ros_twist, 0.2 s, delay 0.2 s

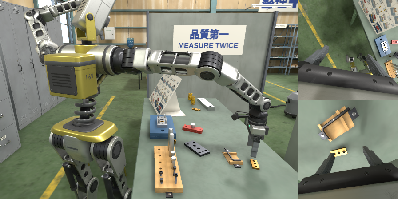R 177 -720 56, 0 0 -100, 100 5 0, 82. L 395 209 520, 28 -9 -96, -30 -96 0, 110. Base. Camera -664 -571 509, 89 35 -30, 37 -93 0

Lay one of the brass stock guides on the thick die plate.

right_twist: {linear: {x: -0.056, y: -0.021, z: -0.010}, angular: {x: 0.00, y: 0.00, z: 0.03}}
right_gripper: {position: 0.082}
left_twist: {linear: {x: 0.000, y: 0.000, z: 0.000}, angular: {x: 0.00, y: 0.00, z: 0.00}}
left_gripper: {position: 0.110}
cmd_vel: {linear: {x: 0.000, y: 0.000}, angular: {z: 0.00}}
